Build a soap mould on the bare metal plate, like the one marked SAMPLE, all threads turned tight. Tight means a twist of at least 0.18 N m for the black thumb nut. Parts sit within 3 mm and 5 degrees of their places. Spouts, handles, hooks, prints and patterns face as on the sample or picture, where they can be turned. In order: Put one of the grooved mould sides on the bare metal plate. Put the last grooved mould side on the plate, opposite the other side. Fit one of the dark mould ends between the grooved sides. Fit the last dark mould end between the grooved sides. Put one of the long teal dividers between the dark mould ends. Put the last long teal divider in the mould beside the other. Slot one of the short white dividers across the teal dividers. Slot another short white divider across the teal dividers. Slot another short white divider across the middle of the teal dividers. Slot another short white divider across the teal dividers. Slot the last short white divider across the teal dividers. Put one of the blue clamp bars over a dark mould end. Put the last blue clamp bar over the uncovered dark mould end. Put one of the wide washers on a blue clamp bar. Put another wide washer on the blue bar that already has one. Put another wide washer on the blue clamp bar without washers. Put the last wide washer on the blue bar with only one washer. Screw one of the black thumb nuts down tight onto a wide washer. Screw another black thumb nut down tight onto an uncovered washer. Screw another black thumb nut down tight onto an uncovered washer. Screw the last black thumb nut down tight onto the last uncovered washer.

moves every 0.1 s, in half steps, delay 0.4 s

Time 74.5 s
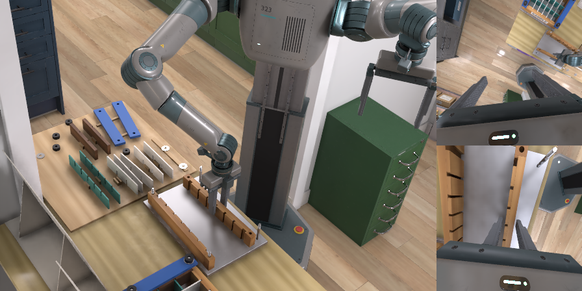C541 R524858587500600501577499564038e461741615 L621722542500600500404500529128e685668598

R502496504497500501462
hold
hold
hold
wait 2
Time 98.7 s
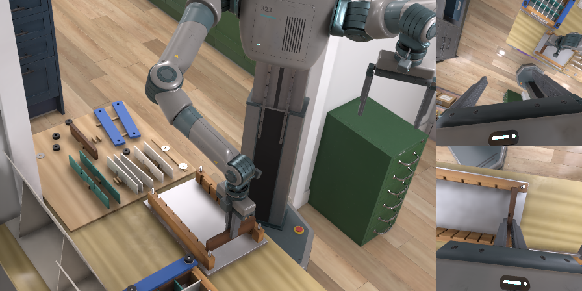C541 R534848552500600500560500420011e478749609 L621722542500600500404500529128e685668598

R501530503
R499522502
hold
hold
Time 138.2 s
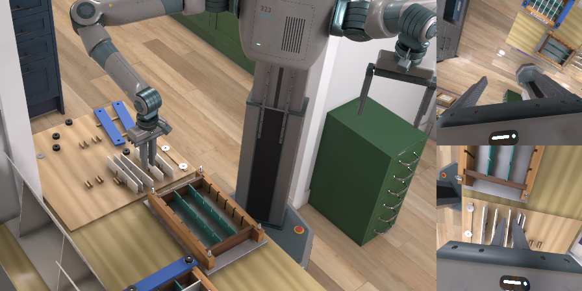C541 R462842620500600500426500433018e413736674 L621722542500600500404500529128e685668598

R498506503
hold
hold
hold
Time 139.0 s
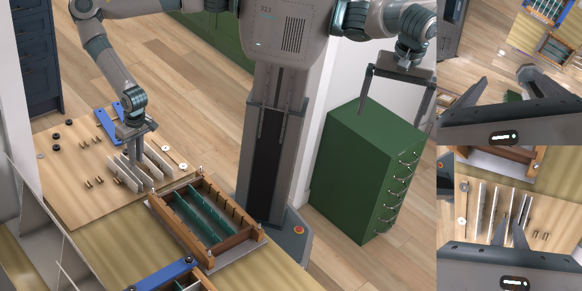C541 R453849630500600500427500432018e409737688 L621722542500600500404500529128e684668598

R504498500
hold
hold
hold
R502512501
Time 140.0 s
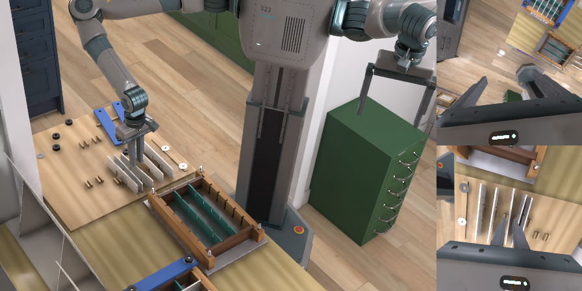C541 R453850629500600500427500432018e410737688 L621722542500600500404500529128e684668598

R501520503
R501510503
hold
hold
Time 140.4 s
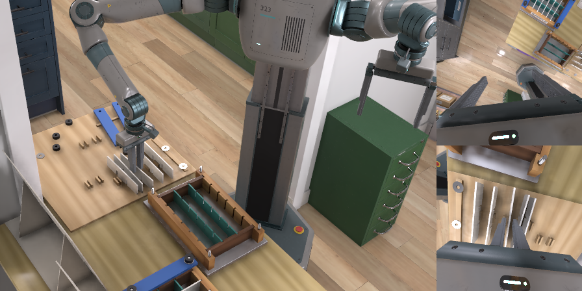C541 R453857629500600500427500432018e411740685 L621722542500600500404500529128e685668598

hold
R502498501500500500481
hold
hold
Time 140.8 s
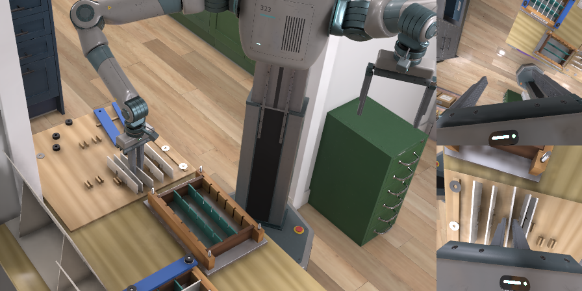C541 R453859629500600500427500432018e411741684 L621722542500600500404500529128e685668598

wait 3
R501480503
R502456501
R504414498500498500500
R512384491502492501500
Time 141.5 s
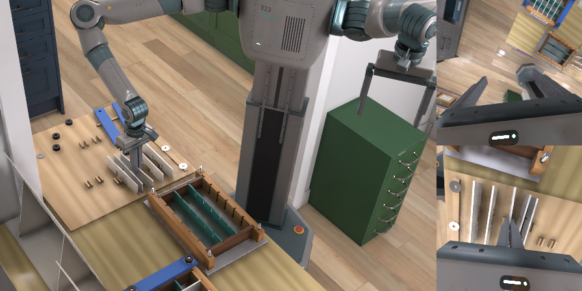C541 R453859629500600500427500432003e411741684 L621722542500600500404500529128e685668598

R545380461500472500500
R581396431502450501500e516462412
R612428400502432501500e539480354
R629454383502426501500e555484327
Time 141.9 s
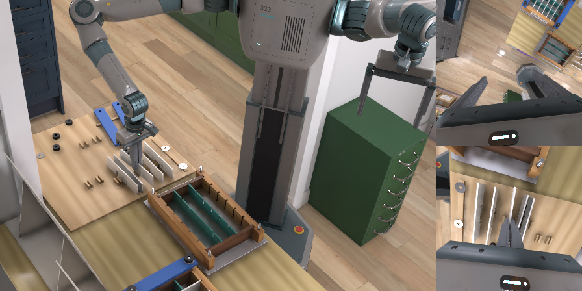C541 R453851629500600500427500431003e410739686 L621722542500600500404500529128e685668598

R636472375500424500500
R639482374498424499500
R640488375498422499500
R639494377498422499500e612506340
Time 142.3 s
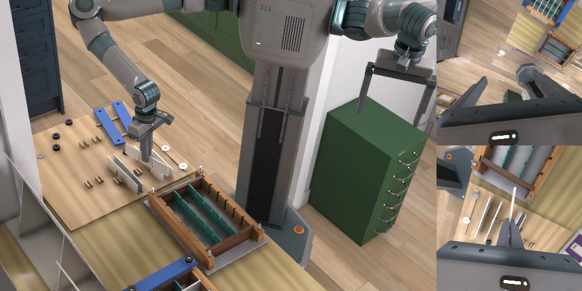C541 R465836618500600500448500415003e412733677 L621721542500600500404500529128e685668598

R640500375498422499500e624506347
R639506374498424499500e630506360
R639512374498424499500
R638520376498424499500
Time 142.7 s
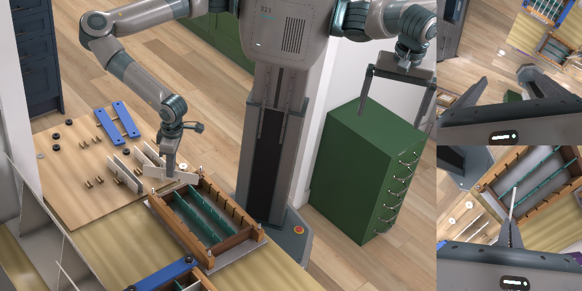C541 R484834600500600501482501402003e424732649 L621722542500600500404500529128e684668598

R625532389498430499500
R606542406497438498500
R573548436497458498500
R540546463
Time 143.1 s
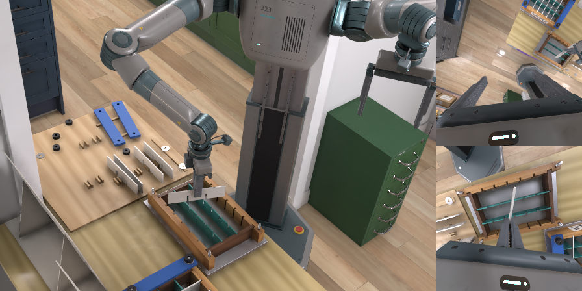C541 R509835577500600501529501404003e444733626 L621722542500600500404500529128e685668598

R513532485
hold
hold
R498500503
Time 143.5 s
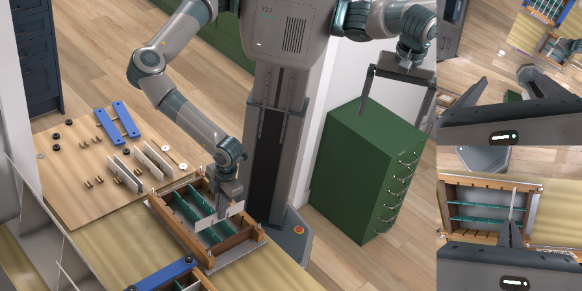C541 R525840563500600501557501418003e464739613 L622722542500600500404500529128e685668598

hold
hold
R499498502500498500500
hold
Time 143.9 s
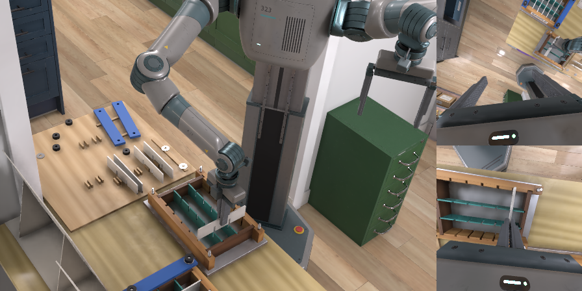C541 R527845561500600500560500420003e467743612 L621722542500600500404500529128e685668598

R498500503498500499500
R500502504497500498500
R500504504498500499500
R498504503
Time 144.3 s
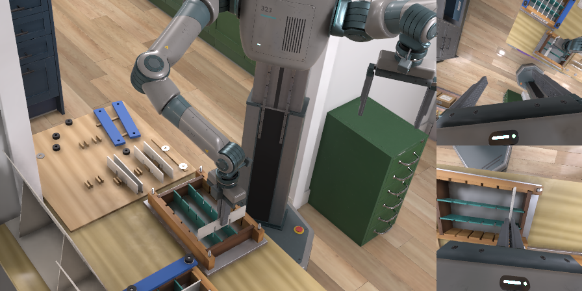C541 R527845561500600500560500420003e467743612 L621722542500600500404500529128e685668598

R498506503502500501500
R499506502
R499508502e513502494
R499506502e509502496
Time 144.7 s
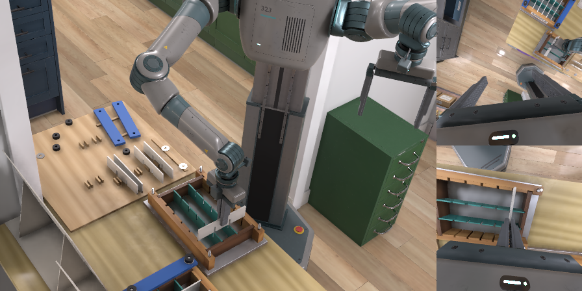C541 R527845561501600499560499420003e467743612 L621722542500600500404500529128e685668598

hold
hold
hold
hold
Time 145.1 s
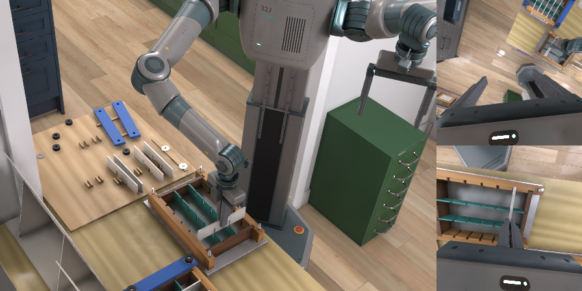C541 R527847561500600500560500420003e468744612 L621722542500600500404500529128e685668598

hold
R498498503
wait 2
R498510503
R498522503
R498534503
R498540503
R500540504
R500538504
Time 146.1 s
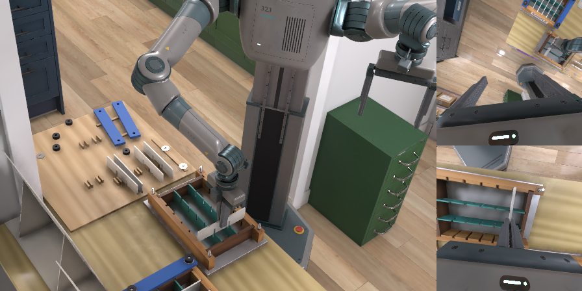C541 R527847561500600500560500420003e468744612 L621722542500600500404500529128e685668598

R500530504499500502500
R498522503
hold
hold
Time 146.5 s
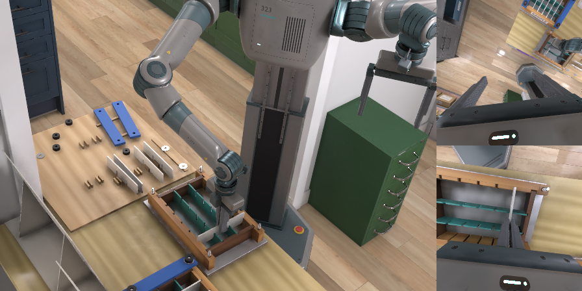C541 R527853561500600500560500420003e469748612 L621722542500600500404500529128e685668598

hold
hold
R499500502
R499500502500500500513
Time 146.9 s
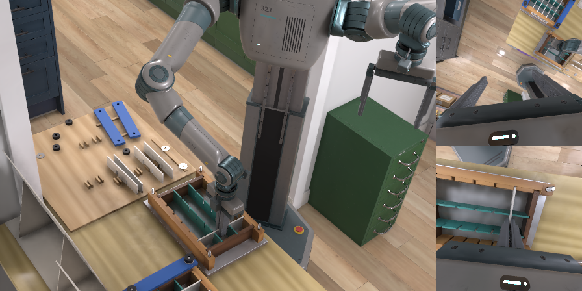C541 R527858561500600500560501420003e471751612 L621722542500600500404500529128e685668598

hold
hold
hold
R498488503
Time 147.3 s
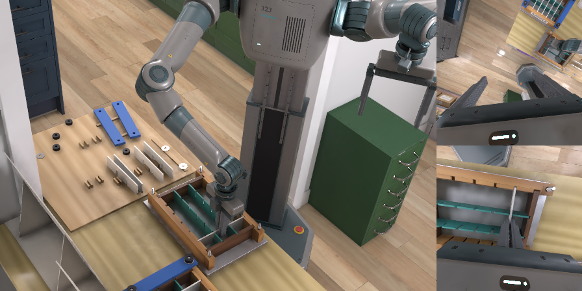C541 R527858561500600500560500420004e471751612 L621722542500600500404500529128e685668598

R498470503
R493444508e483462497
R485414519e468442500
R465406545500514500503e437434517
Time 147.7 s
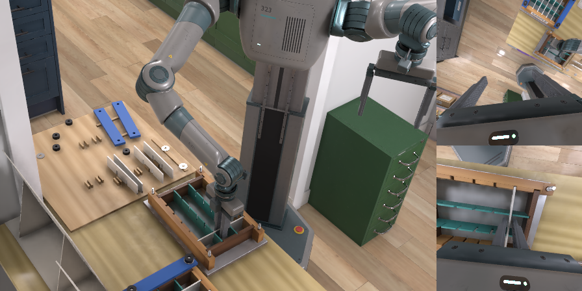C541 R527858561500600501560501420016e471751612 L621722542500600500404500529128e685668598

R436420581500538500500e405442542
R411446612500560500500
R393466630500574500500
R387478638500578500500
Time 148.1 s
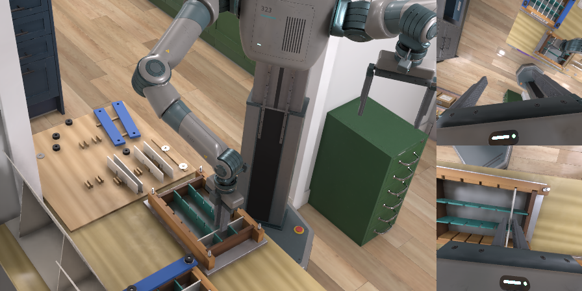C541 R525849563500600500560500420018e468746612 L621722542500600500404500529128e685668598

R388486641501580498500
R388490641503580499500e383494620
R390494640503580499500e390494628
R389498639503580499500
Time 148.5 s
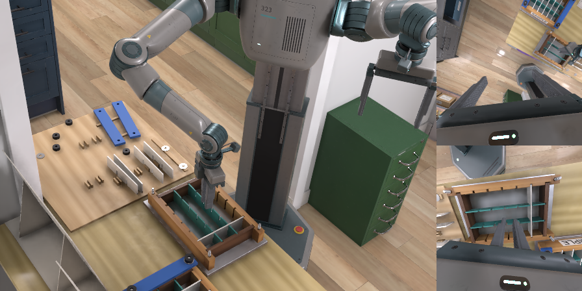C541 R512840579499600499533499405019e451738621 L621722542500600500404500529128e685668598

R390504640502580501500
R389508639502580501500
R389512639502580501500
R390520636502578501500
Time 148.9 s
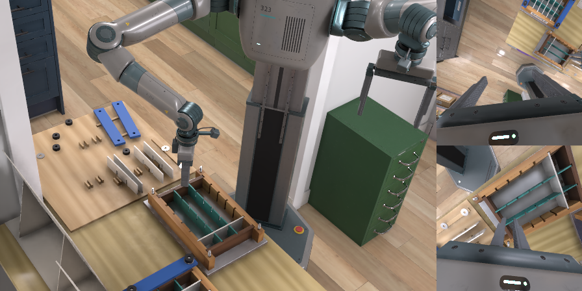C541 R494839600500600499489499401019e431737640 L621722542500600500404500529128e685668598

R397528628500574500500
R415538608500562500500e470502630
R443544576500542500500
R468538544502522501500
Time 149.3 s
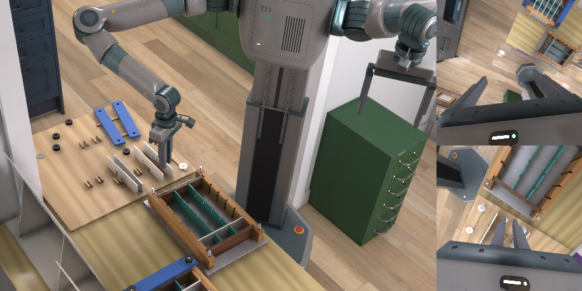C541 R479840619500600500453500412019e416738665 L621722542500600500404500529128e685668598

R486526520
hold
hold
R501500503500500500500
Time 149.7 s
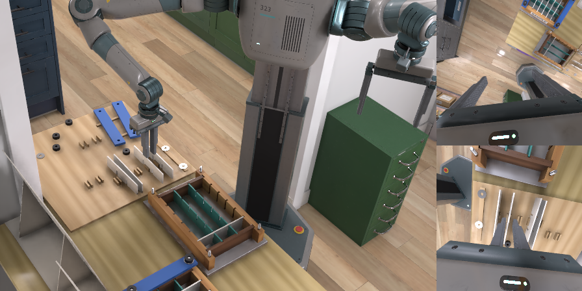C541 R463846638500600500423500436019e410738689 L621721543500600500404500529128e685668598

R502498504
hold
hold
hold
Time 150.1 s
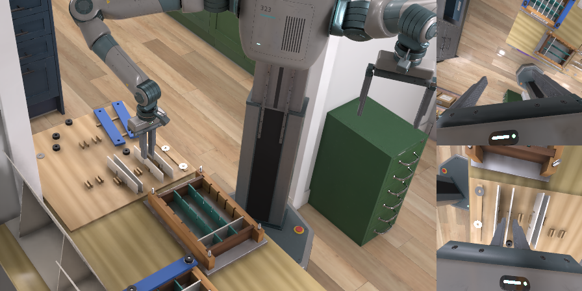C541 R462849639500600500422500437019e409739691 L621722542500600500404500529128e684668598

R503498499
hold
hold
hold
R502512504
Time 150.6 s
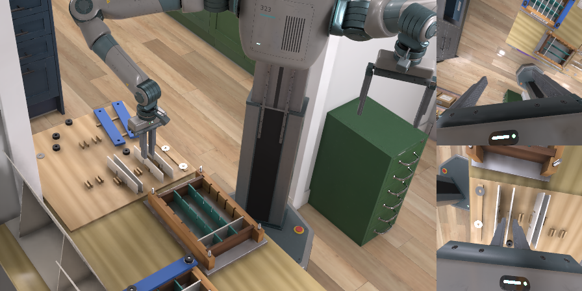C541 R462849640500600500422500437019e409739691 L621722542500600500404500529128e685668598

R503526502
R502540504
R502546501
R499544502
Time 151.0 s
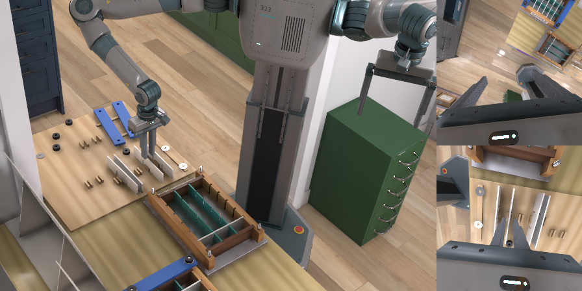C541 R463849639500600500422500437019e409739690 L621722542500600500404500529128e685668598

R502534501
R501522503
hold
hold
